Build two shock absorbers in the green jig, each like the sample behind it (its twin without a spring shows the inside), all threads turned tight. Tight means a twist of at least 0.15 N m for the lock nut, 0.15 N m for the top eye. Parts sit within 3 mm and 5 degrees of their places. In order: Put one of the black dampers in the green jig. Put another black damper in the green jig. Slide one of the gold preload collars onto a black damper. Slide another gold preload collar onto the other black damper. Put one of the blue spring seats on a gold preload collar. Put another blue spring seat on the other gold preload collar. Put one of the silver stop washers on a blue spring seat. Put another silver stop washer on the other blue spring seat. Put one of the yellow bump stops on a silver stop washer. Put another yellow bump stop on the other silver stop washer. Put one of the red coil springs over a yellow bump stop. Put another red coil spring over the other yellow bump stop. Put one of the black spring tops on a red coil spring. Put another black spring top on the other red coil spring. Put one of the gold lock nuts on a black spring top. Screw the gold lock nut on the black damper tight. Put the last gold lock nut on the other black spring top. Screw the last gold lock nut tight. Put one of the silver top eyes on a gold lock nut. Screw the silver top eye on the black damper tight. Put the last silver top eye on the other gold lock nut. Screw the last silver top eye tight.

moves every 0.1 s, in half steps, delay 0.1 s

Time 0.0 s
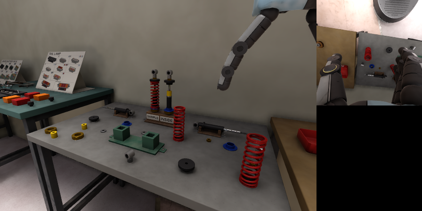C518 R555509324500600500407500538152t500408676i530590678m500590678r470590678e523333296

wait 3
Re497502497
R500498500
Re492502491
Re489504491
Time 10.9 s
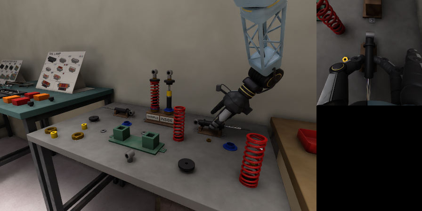C518 R563571417450582527547500588017t500478675i530609669m500519677r470609669e532452328

R497458462493500490500e486430477
R490448443491500481500e472398471
R483442436488498476500
R478444439485498473500
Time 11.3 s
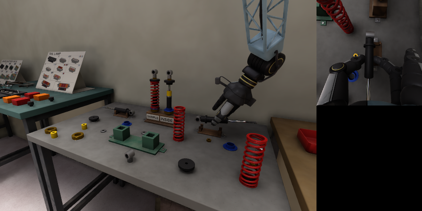C518 R562562408459588523547499588017t500478675i530607671m500519677r470607671e528437323

R475450441482500473500
R469448441482500470500
R463446444481498468500
R456444445480498464500e394408504
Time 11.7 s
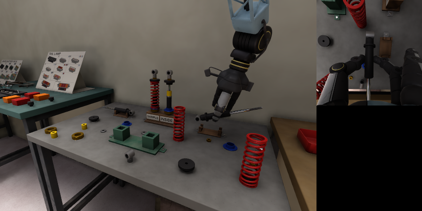C518 R556551395479597512547499588017t500479675i530607671m500519677r470607671e513413322

R443446449477498461500e391412499
R432444452476498457500e386420496
R425450461476498457500e385434501
R421458475476498460500e392454511
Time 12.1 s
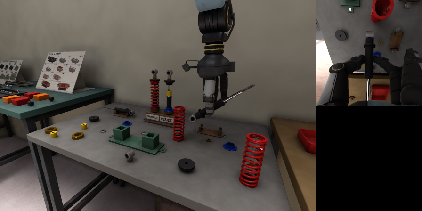C518 R544540383508600497547499588017t500479675i530607671m500519677r470607671e490394320

R420466485477500461500e403468517
R417474494477500461500e415482523
R411482505478498460500e426498532
R405488513477498458500e438512539
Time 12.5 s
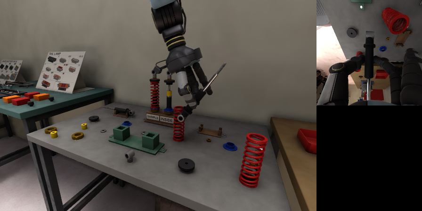C518 R528534379536592482546500589017t500479675i530607671m500519677r470607671e469386322

R396500524476500457500e453532558
R385512535476500454500e468556580
R387528541478500457500e461576595
R399540541483500464500e439584599
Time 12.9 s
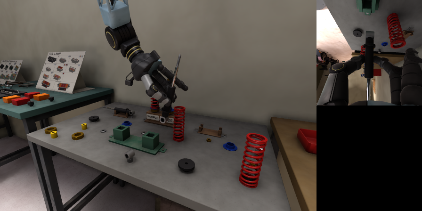C518 R506535384562572468546500589017t500479675i530607671m500519677r470607671e459391334

R426542529487498474500e431574582
R454536519491498484500e446554557
R481520507496500493500
hold
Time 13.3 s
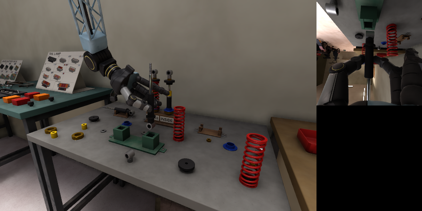C518 R492542390573557463546500589017t500479675i530607671m500519677r470607671e447406350

hold
R499498499
hold
R499506493500496500500
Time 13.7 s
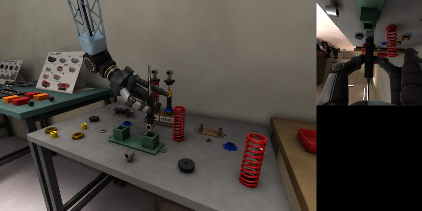C518 R492543390573557462546500589017t500479675i530607671m500519677r470607671e446407352

R499516487503492500500
R499522487503492500500
R499520493503496500500
R500518497
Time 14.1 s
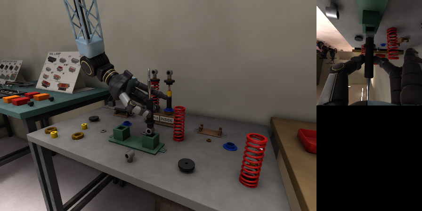C518 R492547388575557467542498591017t500479675i530607671m500519677r470607671e445407352

R501516499
R500516500
R500516500
R500526500
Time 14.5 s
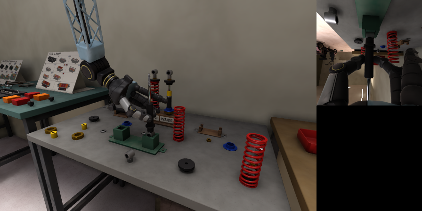C518 R492551388575557467542498591017t500479675i530607671m500519677r470607671e444410354

R500538500
R499538499
R499526499500498500500
R499512499
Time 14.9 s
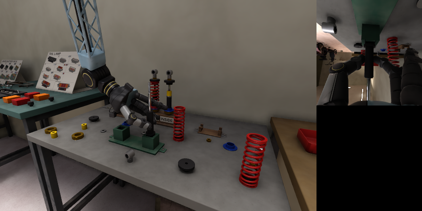C518 R492558387575557467542498591017t500479675i530607671m500519677r470607671e444415357

hold
hold
hold
R500500500500498500500t500515494i500501500m500477490r500501500
R500500500500496500500t500503499m500496499
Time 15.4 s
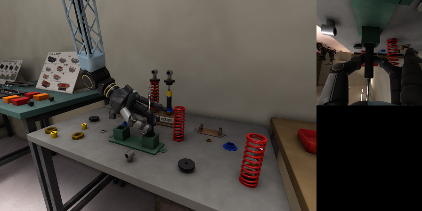C518 R492559387575557467541498591017t500479675i530607671m500519677r470607671e443416358

R499500499500496500500t500499500m500500501
R497498500i500500501m500500499r500500501
R484488507500502500500t500499500i500500501m500500499r500500501
R471478513500506500500t500499500i500499501m500500499r500499501
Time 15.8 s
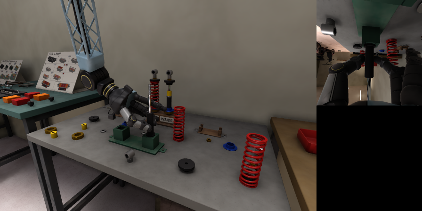C518 R492559387576557469539498592021t500477675i530608670m500521678r470608670e443416358

R460470519t500496500m500502500e493488493
R454468524500502503500t500492500i500509494m500507500r500509494
R448474541503500506500t500492500i500513490m500508501r500513490
R439480564504502510500i500512491r500512491
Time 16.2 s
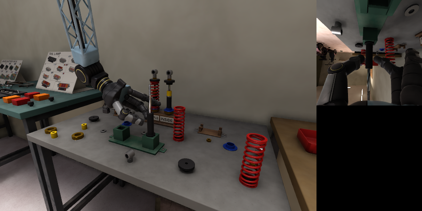C518 R484553391575558467541498591027t500473675i530608670m500524677r470608670e441413356

R437490585505502514500i500509493r500509493
R438498600508502517500t500499500i500507494m500501500r500507494e504524516
R443504609509502521500e511534520
R449508612511502523500i500503497r500503497e515540524
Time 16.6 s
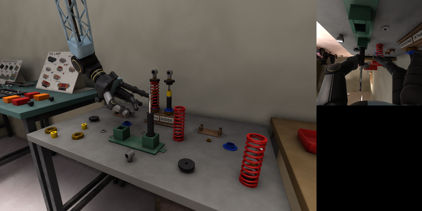C518 R470551409568566469543498590038t500468675i530621660m500529678r470621660e439416358

R457510615512500524500i500503497r500503497e516544526
R462512616512500524500e518550527
R463514618512502524500i500504496r500504496e518560530
R467516619512502524500e516568532
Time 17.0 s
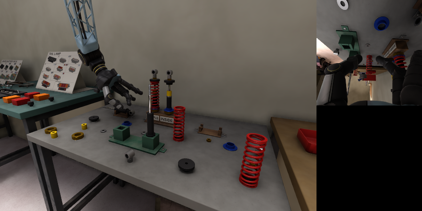C518 R459553433555579474544499590038t500468675i530621660m500529678r470621660e442426364

R470516617511500523500e510578534
R472516612512500522500i500503497r500503497e505584534
R475518601511500517500
R478518587510500513500
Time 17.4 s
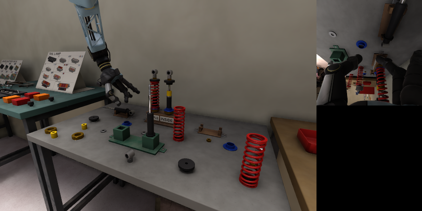C518 R451556459540589479545501589038t500468675i530621660m500530678r470621660e444443371

R480518574507500510500i500503497r500503497
R484520556504500507500
R489524538504500504500
R494516520i500503497r500503497
